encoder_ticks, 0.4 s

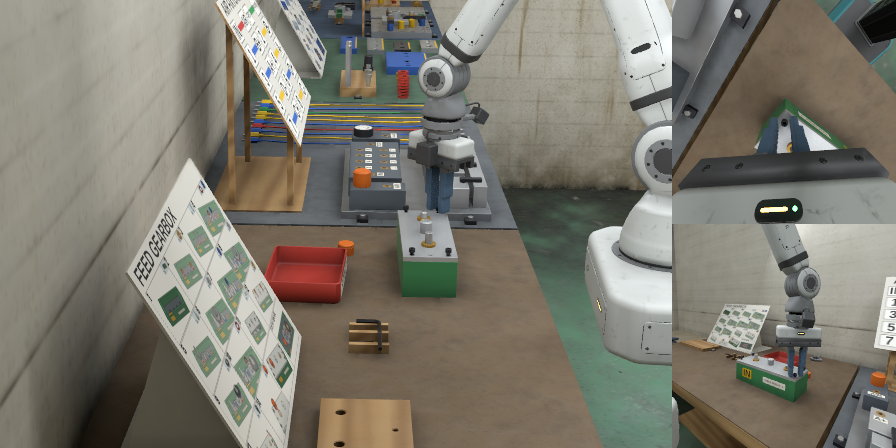R joints 26 19 129 0 32 105, 414 -176 82, 0 0 -100, -75 66 0, 16. Torso joints 525. Base. Camera 408 1660 672, 9 -94 -33, -99 -10 1
2348,2266,3516,2047,2407,3246,16,525,0,0,2048

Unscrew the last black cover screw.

2347,2267,3514,2045,2412,3856,16,525,0,0,2048
